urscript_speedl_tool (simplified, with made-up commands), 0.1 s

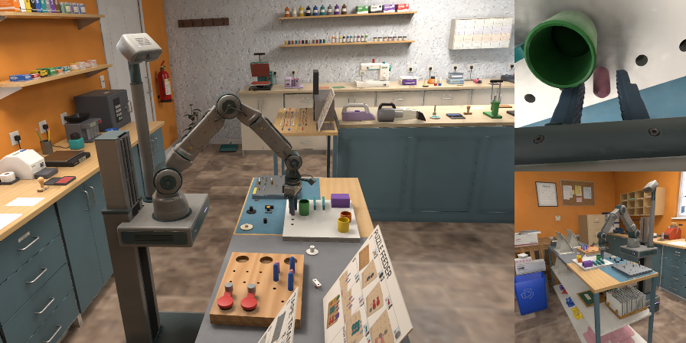R 125 766 1623, -1 100 -1, -38 -1 -93, 32. Base. Camera 814, -1 34 94, 100 4 0

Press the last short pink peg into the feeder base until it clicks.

speedl(in_tool([0.000, 0.000, 0.000, 0.00, 0.00, 0.00]), a=5)
rq_move(182)
set_base([0.000, 0.000, 0.00])
